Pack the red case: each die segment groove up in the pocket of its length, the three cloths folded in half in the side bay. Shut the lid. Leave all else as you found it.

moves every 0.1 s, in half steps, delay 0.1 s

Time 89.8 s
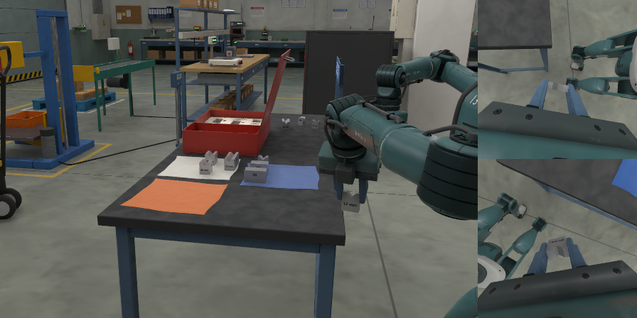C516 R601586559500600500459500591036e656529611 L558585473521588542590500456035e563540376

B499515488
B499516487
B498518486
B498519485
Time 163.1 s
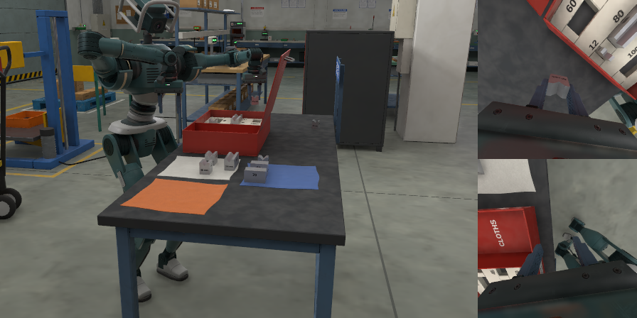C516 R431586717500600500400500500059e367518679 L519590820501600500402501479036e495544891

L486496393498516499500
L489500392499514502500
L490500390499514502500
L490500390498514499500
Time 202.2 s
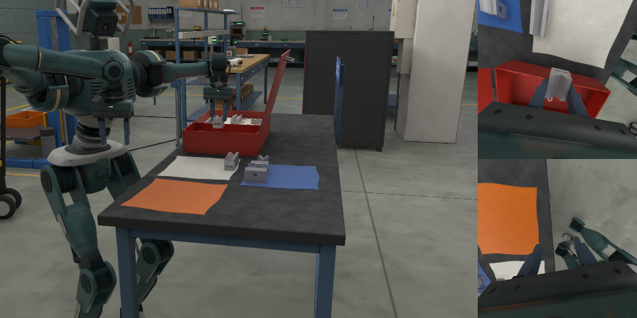C516 R408586590500600500400500500059e343518552 L482589691500600500402500517036e471545764

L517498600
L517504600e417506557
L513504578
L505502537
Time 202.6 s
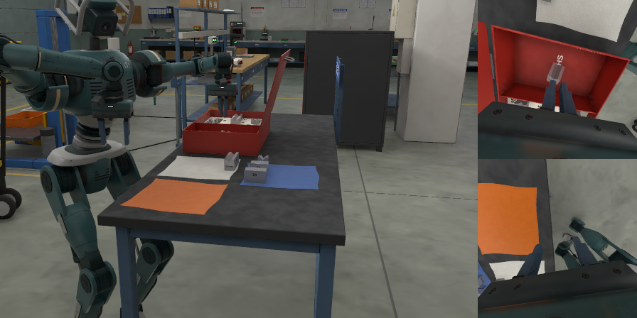C516 R408586590500600500400500500059e343518552 L486589712500600499402500518004e452546779

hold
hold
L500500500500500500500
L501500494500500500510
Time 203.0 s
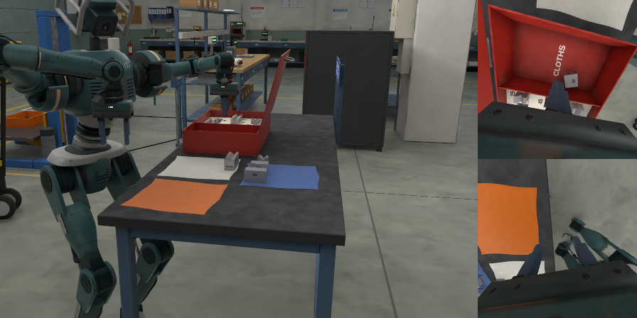C516 R408586590500600500400500500059e343518552 L486589717500600500402500518000e448546781

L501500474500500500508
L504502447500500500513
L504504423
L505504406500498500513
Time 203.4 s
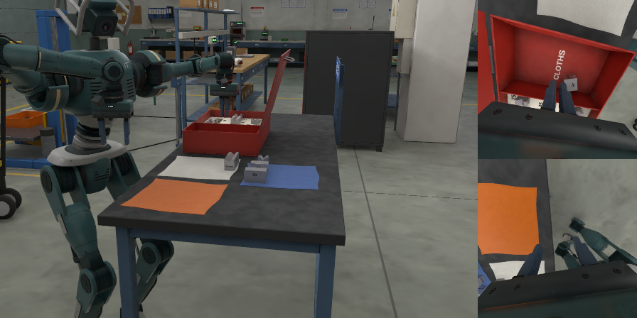C516 R408586590500600500400500500059e344518552 L486589711500600500402500518012e453546778

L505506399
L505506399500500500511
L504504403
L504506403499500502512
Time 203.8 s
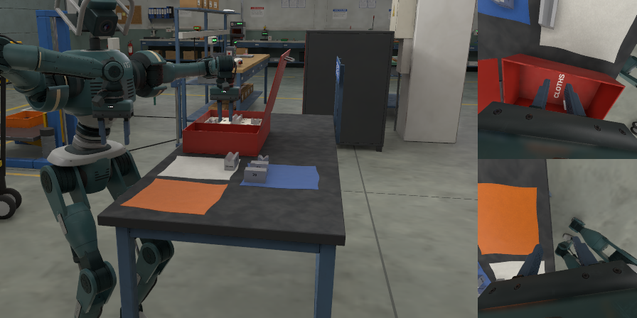C516 R408586590500600500400500500059e344518552 L488591691500600500402500518034e472546764

L508512403
L512522405500498500509e550502413
L518534411e539504417
L519542423498500499503e528510427
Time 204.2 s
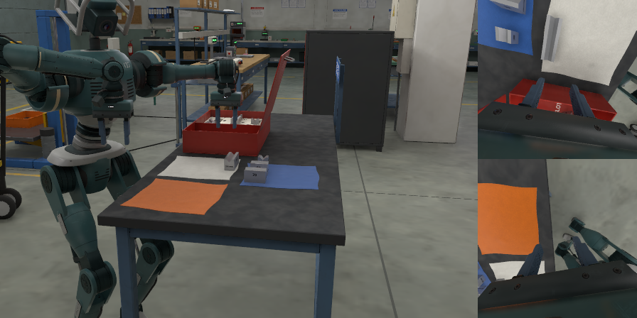C516 R408586590500600500400500500059e344518552 L489593670499600501401499517053e484547745

L519542438
L516534455
L512526468
L507518479
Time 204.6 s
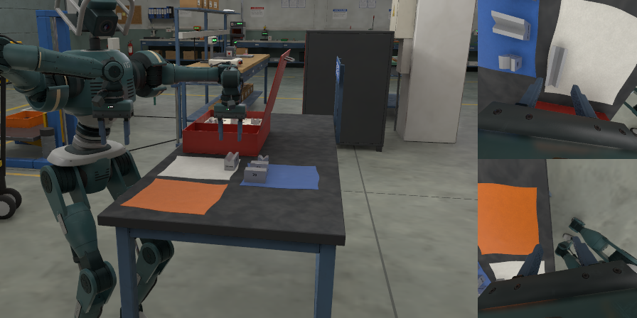C516 R408586590500600500400500500059e344518552 L493601658499600500401499517056e489549731

L504508491
L501502498500500500503
hold
hold
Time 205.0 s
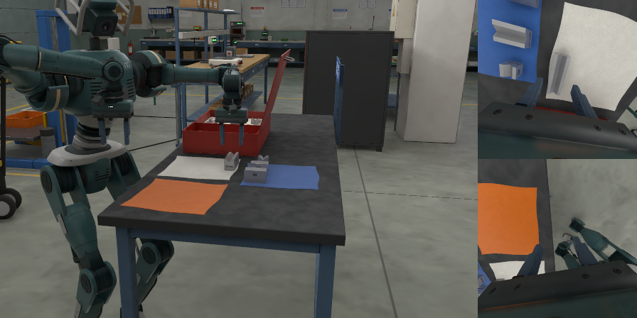C516 R408586590500600500400500500059e343518552 L494604654500600500401500517056e490550729

hold
hold
L502512501
L502526501
L500542500
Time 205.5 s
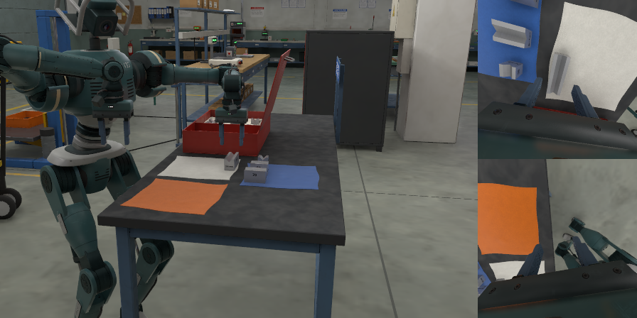C516 R408586590500600500400500500059e343518552 L494605654500600500401500517059e490551729

L501550498
L501548498
L500538500
L500528500
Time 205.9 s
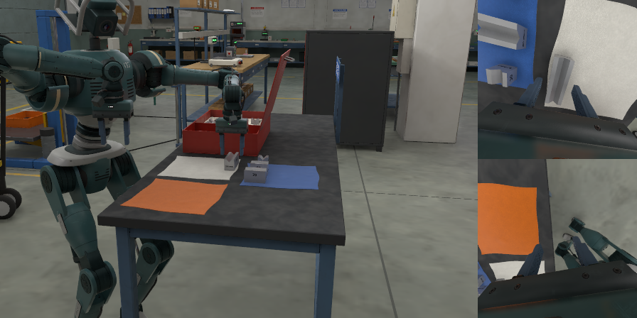C516 R408586590500600500400500500059e343518552 L494615654500600500401499517059e490554728

L500520500
L501510498
hold
hold
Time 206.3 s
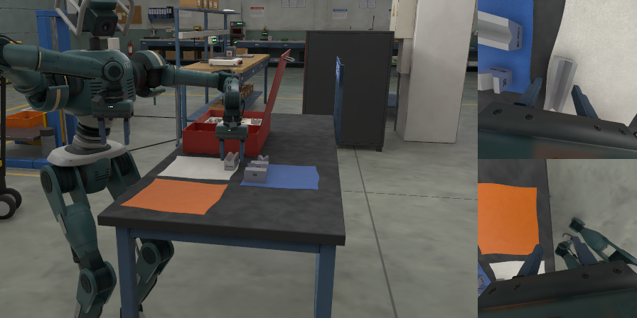C516 R408586590500600500400500500059e343518552 L494619654500600500401500517059e489556728

L500500500498500499460
L500500500498500499460
L499500502500500500460
L500500500500500500460
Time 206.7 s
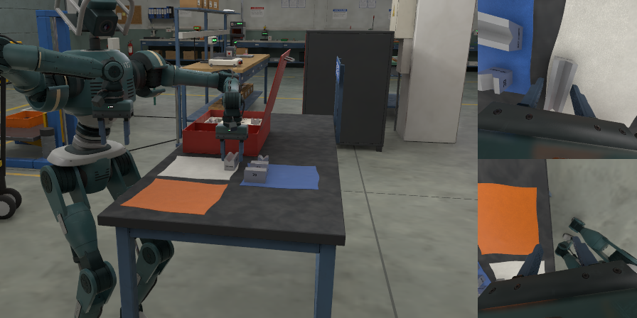C516 R408586590500600500400500500059e343518552 L494619654500600499401500517048e489556729

L500500500500500500461
hold
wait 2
L500482500
L500460500
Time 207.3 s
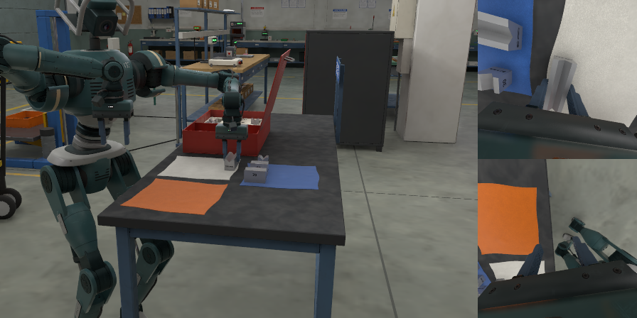C516 R408586590500600500400500500059e343518552 L494619654500600500401500517036e489556729

L501430498e503470499
L498404499e503460503
L498396499
L499402502
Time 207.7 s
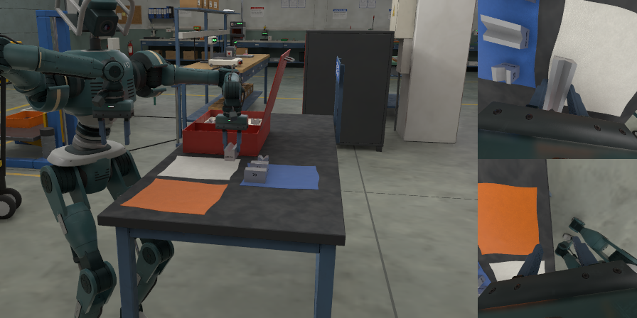C516 R408586590500600500400500500059e343519552 L494607654500600500401500517036e490551729

L500410515
L499420532
L499444556
L497466575
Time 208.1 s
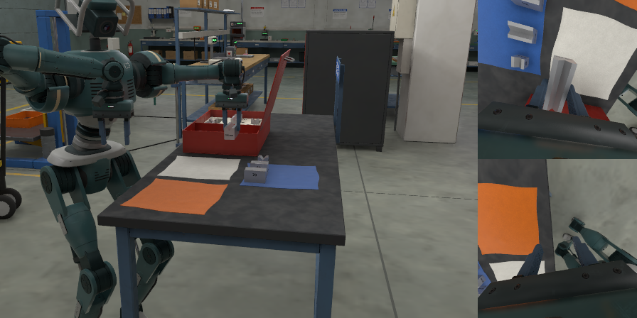C516 R408586590500600500400500500059e343519552 L494589657500600500401500517036e489545732

L497482584
L498488587
L496490588
L496490588501502498500
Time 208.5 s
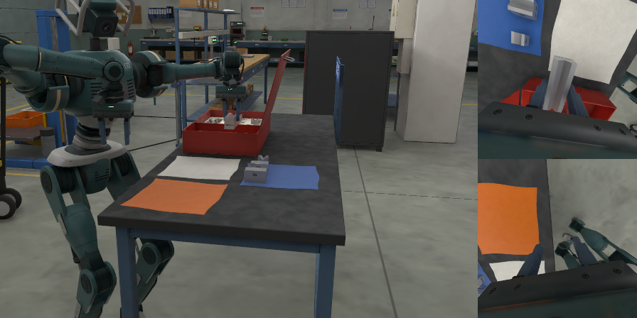C516 R408586590500600500400500500059e343519552 L494585674500600499401500517036e483545747

L497490586
L497490584
L497488584
L497490586
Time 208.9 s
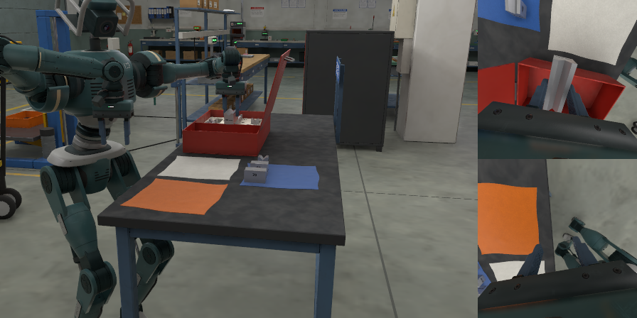C516 R408586590500600500400500500059e343519552 L493585693501600499402501518036e472546763

L491492588502500501500
L490492587
L486494586
L484494585e425508545
